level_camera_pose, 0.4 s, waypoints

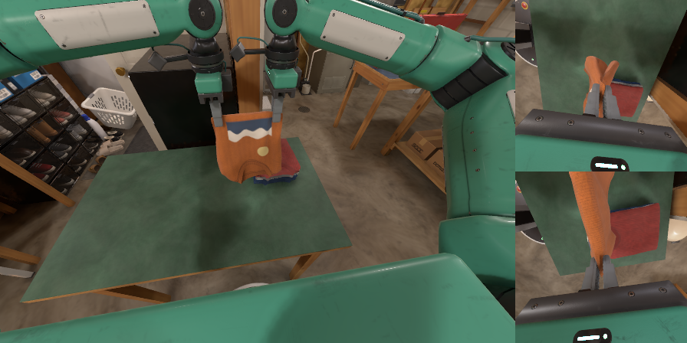R 48 248 412, -1 100 -1, -14 1 99, 8. L -102 247 392, 0 100 0, -13 0 99, 7. Base. Head -9 49. Camera 554, 0 75 66, 100 0 0
R512562353499600499486501599008 L475562348500600500487500599007 B500500500 E500500

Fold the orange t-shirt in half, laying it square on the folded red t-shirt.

R512562353499600499486501599006 L474562348500600500487500599007 B502457500
